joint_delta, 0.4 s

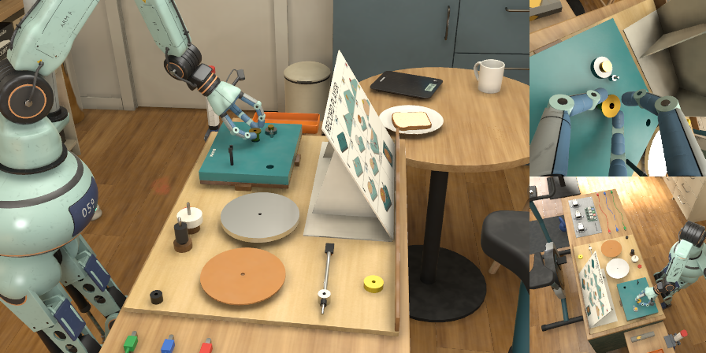R joints -41 31 126 62 -36 33, 457 259 92, 71 -1 -71, 35 -87 36, 26, tips 0 -24 146, 13 7 142, -21 13 147. Torso joints 301. Base. Camera 760 -1206 869, -16 83 -53, 99 16 -5

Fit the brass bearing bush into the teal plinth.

R500510500487495516485t500507498i500500500m507491496
